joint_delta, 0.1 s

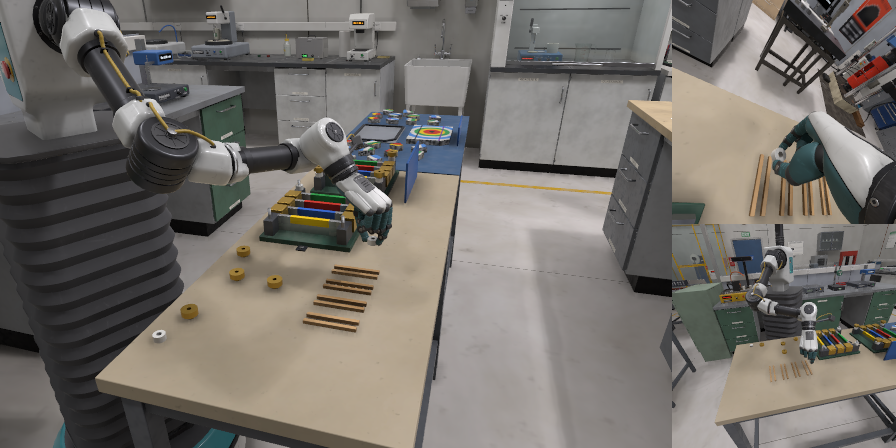R joints -12 55 95 16 -77 88, 347 -607 937, 0 -1 -100, 24 -97 1, 7, tips 15 31 124, 15 61 126, 7 45 62, -10 42 56, -22 42 51. Torso joints 459. Base. Camera -301 -1189 1381, 62 66 -43, 73 -69 -1

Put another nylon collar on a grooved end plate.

R514456592461441451493t502515496i502486496m500500500r500500500l500500500 B500500500
